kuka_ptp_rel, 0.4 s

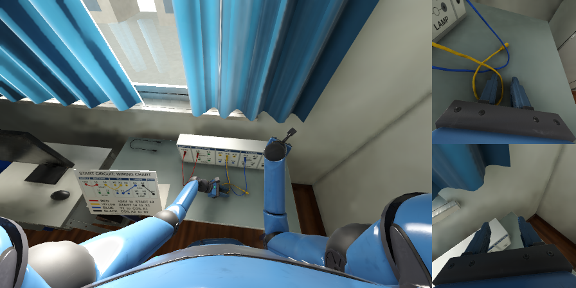R joints 5 2 122 -29 -77 -151, 553 -358 345, 63 -52 -58, -64 -77 0, 60. L joints -18 16 41 64 -63 68, 430 -87 19, -8 -82 -57, -100 9 0, 30. Torso joints 801. Base. Camera 105 -4 939, 61 -3 -79, -5 -100 0

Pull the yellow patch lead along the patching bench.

R: PTP_REL {A1 0.09, A2 0.21, A3 -0.35, A4 0.08, A5 0.08, A6 -0.02}
L: PTP_REL {A1 -0.08, A2 1.39, A3 -3.12, A4 0.64, A5 0.72, A6 -1.58}
L: GRIP(0.0)
